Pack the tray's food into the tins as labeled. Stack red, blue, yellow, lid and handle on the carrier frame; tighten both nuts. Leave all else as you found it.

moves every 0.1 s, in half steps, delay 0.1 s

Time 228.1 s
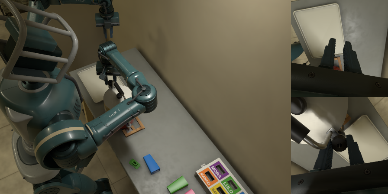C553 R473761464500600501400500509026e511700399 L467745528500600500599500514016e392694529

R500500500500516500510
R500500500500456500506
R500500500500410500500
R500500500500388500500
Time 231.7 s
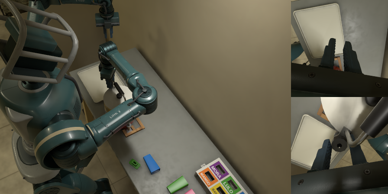C553 R473761464500600501471501404028e511702398 L467745528500600500599500514016e392694529

R500500500500560500500
R500500500500558500500
R500500500500556500500
R500500500500558500500
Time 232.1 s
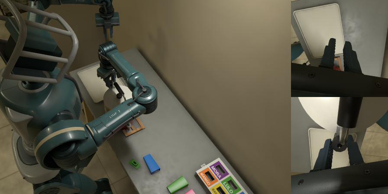C553 R473761464500600501434501425026e511701398 L467745528500600500599500514016e392694529

R500500500500558500500
R500500500499558502500
R500500500499556502500
R500500500500556500500
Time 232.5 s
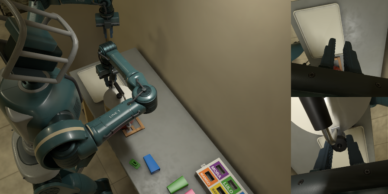C553 R473761464500600501409501459026e511701398 L467745528500600500599500514016e392694529

R500500500500558500500
R500500500500558500500
R500500500500556500500
R500500500500556500500
